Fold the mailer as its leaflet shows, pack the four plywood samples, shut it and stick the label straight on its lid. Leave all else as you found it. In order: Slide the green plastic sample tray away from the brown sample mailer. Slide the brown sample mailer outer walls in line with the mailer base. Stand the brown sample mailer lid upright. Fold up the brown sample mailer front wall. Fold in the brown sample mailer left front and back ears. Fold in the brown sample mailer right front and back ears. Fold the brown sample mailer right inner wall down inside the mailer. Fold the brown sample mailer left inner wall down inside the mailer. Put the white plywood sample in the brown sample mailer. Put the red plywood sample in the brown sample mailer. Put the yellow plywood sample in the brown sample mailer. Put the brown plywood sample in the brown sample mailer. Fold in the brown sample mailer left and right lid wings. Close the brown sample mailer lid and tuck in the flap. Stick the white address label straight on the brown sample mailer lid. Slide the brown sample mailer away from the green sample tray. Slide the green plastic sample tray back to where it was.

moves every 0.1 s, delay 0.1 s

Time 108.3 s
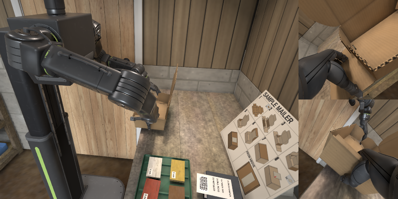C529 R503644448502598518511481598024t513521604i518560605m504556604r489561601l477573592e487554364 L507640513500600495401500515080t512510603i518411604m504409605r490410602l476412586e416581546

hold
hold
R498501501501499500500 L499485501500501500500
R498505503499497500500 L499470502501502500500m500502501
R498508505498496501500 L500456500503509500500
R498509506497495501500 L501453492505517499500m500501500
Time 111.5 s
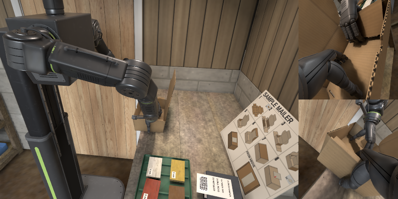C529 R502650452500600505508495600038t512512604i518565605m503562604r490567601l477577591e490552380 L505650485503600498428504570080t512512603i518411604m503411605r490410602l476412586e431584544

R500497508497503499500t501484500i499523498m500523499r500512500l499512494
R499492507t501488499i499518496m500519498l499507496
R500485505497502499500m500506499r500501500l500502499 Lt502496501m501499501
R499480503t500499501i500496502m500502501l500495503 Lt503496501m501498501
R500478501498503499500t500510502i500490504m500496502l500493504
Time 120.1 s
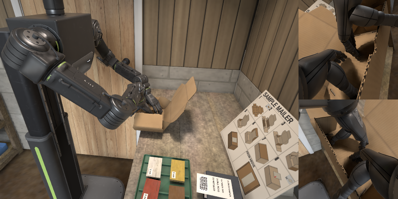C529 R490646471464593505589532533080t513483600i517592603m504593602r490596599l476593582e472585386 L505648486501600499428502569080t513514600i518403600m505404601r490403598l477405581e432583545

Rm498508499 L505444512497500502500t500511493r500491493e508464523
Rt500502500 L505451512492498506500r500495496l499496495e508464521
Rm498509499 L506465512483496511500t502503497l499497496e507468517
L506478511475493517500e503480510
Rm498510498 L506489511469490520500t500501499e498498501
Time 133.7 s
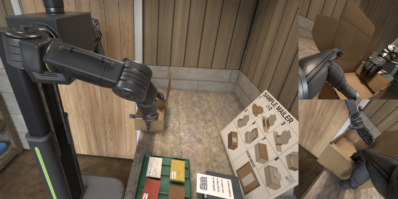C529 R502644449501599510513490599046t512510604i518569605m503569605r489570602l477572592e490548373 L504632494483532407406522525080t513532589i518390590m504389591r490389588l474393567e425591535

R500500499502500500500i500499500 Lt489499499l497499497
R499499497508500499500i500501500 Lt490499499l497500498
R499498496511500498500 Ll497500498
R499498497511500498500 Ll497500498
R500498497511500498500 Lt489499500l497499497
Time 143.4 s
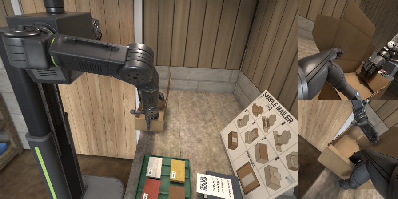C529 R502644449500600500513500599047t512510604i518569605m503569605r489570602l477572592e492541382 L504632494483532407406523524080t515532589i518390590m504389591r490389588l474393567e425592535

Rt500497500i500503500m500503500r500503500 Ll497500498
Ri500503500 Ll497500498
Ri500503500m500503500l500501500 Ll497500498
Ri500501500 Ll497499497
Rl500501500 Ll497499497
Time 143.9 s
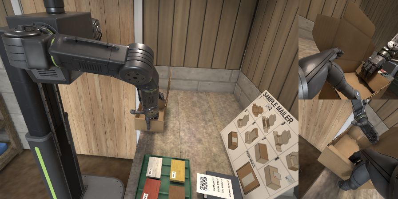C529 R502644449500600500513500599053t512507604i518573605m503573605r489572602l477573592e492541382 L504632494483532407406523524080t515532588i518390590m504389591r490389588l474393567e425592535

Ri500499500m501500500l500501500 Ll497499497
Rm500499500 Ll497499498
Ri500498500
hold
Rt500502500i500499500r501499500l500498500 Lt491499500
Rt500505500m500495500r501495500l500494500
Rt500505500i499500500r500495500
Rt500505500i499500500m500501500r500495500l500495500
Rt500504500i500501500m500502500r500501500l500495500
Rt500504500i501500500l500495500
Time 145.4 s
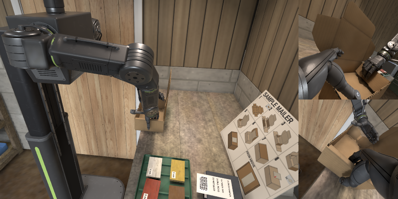C529 R502644449500600500513500599043t513518604i518573605m503573605r490570602l477563592e492541382 L504632494483532407406523524080t515532588i518390590m504389591r490389588l474393567e425592535

Rt500503500 Ll497499497
Rt500503500 Ll497499498
Rt500503500
Lt491499500
Rt500503500
hold
Rt500503500
Lt492499500
hold
Rt500502500
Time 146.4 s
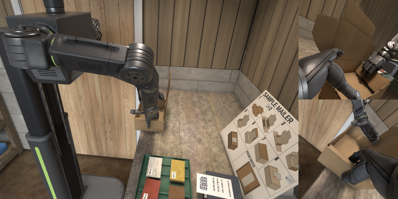C529 R502644449500600500513500599034t513526605i518573605m503573605r490571602l477563592e492541382 L504632494483532407406522525080t514532589i518390590m504389591r490389588l474393567e425592535

Ll497500498
Rt499500500 Ll497500498
Rt500509497i499493500m500497500r500499500l500506500 Lt492499500l497500498
Rt502524490i499485499m500492499r500497500 Ll497499497
Rt505535480i499477497m500488498r500494499 Ll496499497
R500499500t505532480i500481496r500494499l501500500 Lt492499500l496499497
Rt505527484i500483495m500490498r500494499l500497500 Lt493499500l497500498
Rt503519490i500484495r500495500 Ll497500498
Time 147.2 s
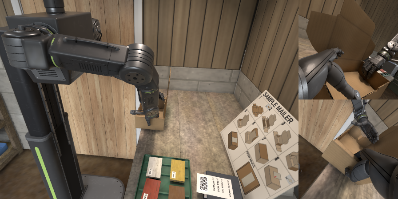C529 R502644448500600500513500599005t514543598i517559605m503562604r490565602l477569592e492541381 L504632494483532407406523525080t514532588i518390590m504389591r490389588l473393567e425592535

Rt503520489i499482494m500493499r500495500 Ll497500498
R499499501t504522487i499481494m501493498r500496500l500497500 Ll497500498
R499499500t504523486m501493498r500496499 Lt493499500l497500498
R499499499t504524485m501493498r500496499l500497500 Ll498500499
Ri500480493m500492498l500497500 Lt492499500
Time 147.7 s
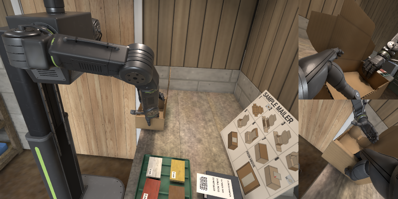C529 R502644448500600500513500599004t513543600i517558605m504559604r490560602l477564592e492541381 L504632494483532407406523525080t514532588i518390590m504389591r490389588l473393567e425592535

Rm500491497
Rl500497500 Ll497500498
Ll497500498
Lt491499501l497500498
R499499499r500496499l500498500 Ll498500498
Rt504523485i500493500m500494501r500495501l500495500 Ll498500498
Ri501492501m500492502r500492501l500489500 Lt491499500l498499498
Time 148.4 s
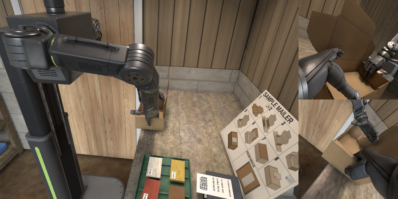C529 R502644448500600500513500599003t513543601i517558605m503559604r489560601l477560592e492541381 L504632494483532407406523525080t513532589i518390590m504389591r490389588l473393568e425592535

Rm500491501 Lt490499500l498499497
Lt491499500l498499497
Rm500492498l501492499 Lt493499499l498499497
Rr500494499l501493499 Lt496499499l498499497
Ri500492499 Lt497499499l498499497
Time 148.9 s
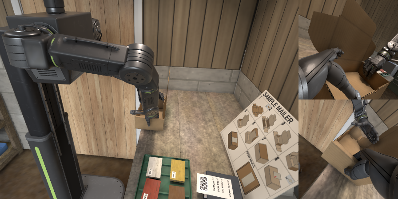C529 R502644448500600500512500599004t514542601i519558607m503558608r489558604l476557593e492541381 L504632494483531407406522525080t512532589i518390590m504389591r490389588l474393567e425592535

Lt496499499l498499497
Ll498500498
Lt496499500l498500498
Ll498500498
Ll498499497
Ll498499497
Lt496500500l498499497
Rt503520488i500494499m500494498r500495499l500495499 Ll498500498
R500500502499502500500t501508496i500498499m500498499r500498500l500498500 Ll498500498
R500501505498503500500t500499500i500501500m500501500r500501500l500501500 Lt495500500l498500498
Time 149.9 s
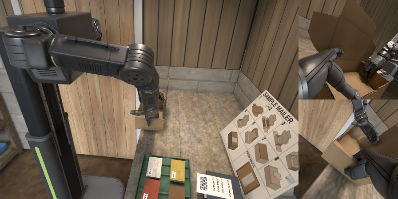C529 R502644448500600500512500599004t514541602i519558608m503558607r489558604l477557593e492541381 L504632494483531407406523525080t515531588i518390590m504389591r490389588l474393567e425592535

R500501507498503500500 Ll498499497
R500502508498503500500t500502499 Lt494500500l498499497
R500507507500502500500m500499500 Ll498499497
R499513504502501499500t501507498i500499500m500499500r500499500l500499500 Lt494500500l498499497
R498515502504500499500t501509497l500498500 Lt494500500l498499497
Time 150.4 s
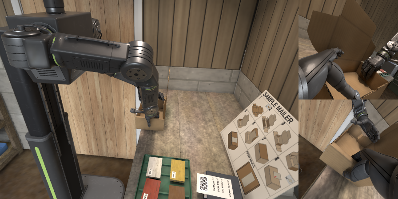C529 R502645450500600498516502599013t512533604i519559608m503559608r489559604l477558593e492540386 L504632494483531407406523525080t514532588i518390590m504389591r490389588l474393567e425592535

R499513501505500499500t502511496m500499500l500497500 Ll498499498
R499510500505500499500t502513495r500499500l501498500
R499508501504500499500t502515495 Lt493500500l498500498
R499506501503500499500t502516494 Lt492499499l498500498
Rt503517493m500499500l500498500 Ll498499498
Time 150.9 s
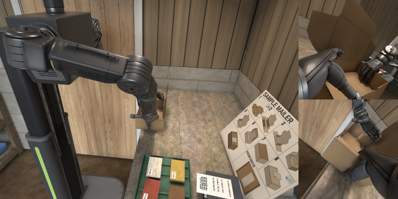C529 R502649450501600504516496599012t513534604i519558608m503558607r489558604l477557593e490549381 L504632494483531407406522525080t512532589i518390590m504389591r490389588l473393567e425592535

Rt503518492 Lt495500499l498499497
Rt503519492 Lt496500499l498499497
Rt503520491m500498500r500499500l501498500 Ll498499497
R499503502t503521490r500498500 Ll498499497
R499500502499500501500t504522490r500497500l501497500 Ll498499497
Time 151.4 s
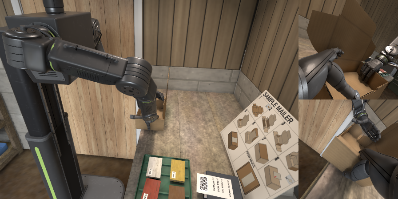C529 R502650450502600505516495599011t513534604i519558608m503558607r489558604l477556593e490550379 L504632494483531407406522525080t513531588i518390590m504389591r490389588l473393567e425592535

R499497501498500501500t504523489r500497500 Ll498500498
R500494501497500501500t504524488 Ll498500498
R500491500497500501500t504524488r500498500l500498499 Ll498500498
R500491500498500500500t504523487m500499500r500498500 Ll498500498
Rt504523487r500497500 Ll498499498
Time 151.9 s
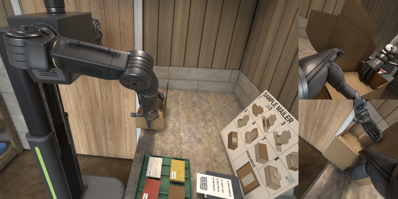C529 R502648450500600500515500599007t513538603i519558608m503557608r488556605l478556593e491546383 L504632495483531407406523525080t514531588i518390590m504389591r490389588l473393567e425592535

Rt504523486
Rr501496499
Rm500498500l500497500 Lt494500500
R499498500t503523486
Ri499503500m500499499r500501499l502499500
Ri499493499m500493498r500492498l505502499 Lt493500500
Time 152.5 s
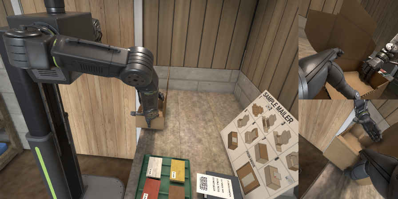C529 R502647450500600499514501599006t514539603i519558608m503556608r489556605l478556593e491544384 L504632495483532407406522525080t514532588i518390590m504389591r490389588l473393567e425592535

hold
Rl502500499 Ll499500498
Ri500492498 Lt493499500l499500498
R499499499501501500500t503520489i500492498 Ll499500498
Rl502501500 Ll498500498
Lt492499500l498499498
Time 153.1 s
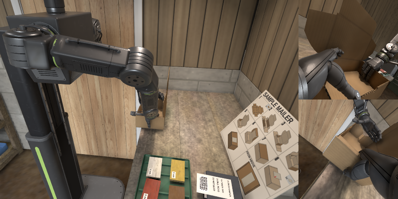C529 R502647450500600500515500599004t513538603i519555607m502555608r488555605l480556592e491544384 L504632495483531407406522525080t513532589i518390590m504389591r490389588l474393567e425592535

Lt493499500
Ll498499497
Ll498499497
Lt494499499l498499497
Lt495499499l499500498
Ll499500498
Lt495499500
Lt496500500
R499498499
R499497499
hold
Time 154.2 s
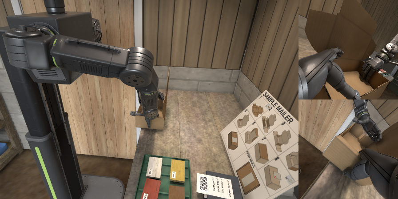C529 R502647450500600500515500599004t513538603i519555607m502555608r488555605l480556592e491544384 L504632495483531407406522525080t514532588i518390590m504389591r490389588l474393567e425592535

Lt494499500l498499497
Ll498499497
Ll498499497
Ll498500498
R500500499502500500500 Lt495500501l498500498
R499502499504500500500
R499504498505501499500 Lt493499501l498500498
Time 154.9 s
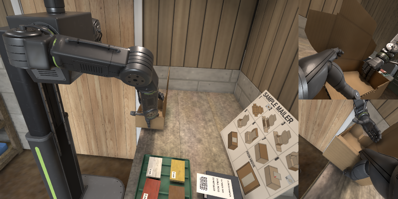C529 R502647450500600500515500599004t513538603i519554607m502555608r488555605l480556592e491544383 L504632495483531407406522525080t514532588i518390590m504389591r490389588l474393567e425592535

R499504498506501499500 Lt493499500l498500498
R499504498507501498500 Lt492499500l498500498
R499502498508501498500 Lt493499500l498499497
R499502498508501498500 Ll498499497
R500501498508501499500 Ll498499497
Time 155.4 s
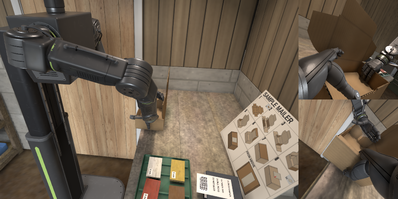C529 R502649450501600507514493599004t514537603i519554607m503554608r489554605l480556592e490551376 L504632494483531407406523525080t512531589i518390590m504389591r490389588l474393568e425592535

R500501498508501499500t502518491m500497499 Lt494500499l498499497
Ri500495499 Ll498499497
R500501498i500496499 Lt495501498l499499497
Ll499500498
Lt495502497l499500498
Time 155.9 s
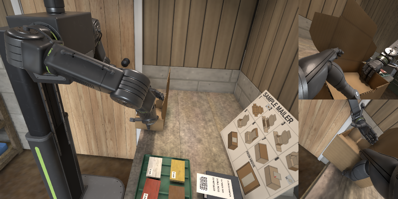C529 R502649450502599513513487598004t514535604i519553607m502553607r489552604l480556592e487556371 L504632494483531407406523525080t512530590i518390590m504389591r490389588l473393567e425592535

hold
R500501499502502500500 L498494497500500499500t498497503i500505504m499505504r500505504l500504505
R500501499500502501500 L496479495502500499500t500497504l501505506
R499500500498503501500 L493471490508499496500m500505504r500505504l502505506
R498500501497502501500t501517492i499493498m500497499r500495498 L487473481517498492500i500504503m500505504r500505504l502505505
R498500501495501501500t501516492 L482482473525497489500t501499501i500503503m500505504r500504504l501505505
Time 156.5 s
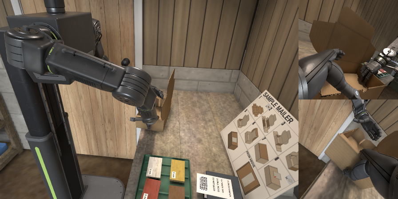C529 R503649450502599511515489598004t515538603i519555607m502554607r489552604l480556592e488554372 L503626492484537409406523526080t512527593i518395594m503395595r490394592l476400576e422589537

R498500501496501501500 L479489468529496487500t500499502i500503503m500505504r500505504l500505504e477469525
R498500500497501501500t501515493 L480492468528496487500t500497502i500504503m500505503r500505504l500505504e489465528
R499500499498501500500r500496499 L483493472524496488500t500496502i500506503m500505503r500506504l500504503
Rt500514493 L485493475519498490500t500496502i500506503m500505503r500506504l500505504e513466526
R500500499499500500500 L485493476516499490500t500496503i500504503m500505503r500507503l500504503e494495502
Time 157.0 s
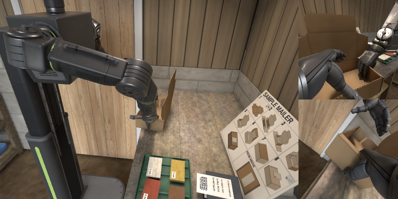C529 R502649450501600506516494599004t515538603i519555607m502554607r488552604l479556592e490550377 L496623480498573431408526531080t513523596i518402598m503403601r490402598l476408583e414576548

L484494474518499490500t500496503m500505503r500507503l500505503e468528472
L483495472524496489500t500496502i500503502m500505502r500506502l500505503
L482496470529494487500t500496502i500505503m500505502r500504501l500503502
R499500499 L482496469531494486500t500495502i500505503m500505501r500505501
L485498468529495487500t500495503i500505503m500504501r500506500
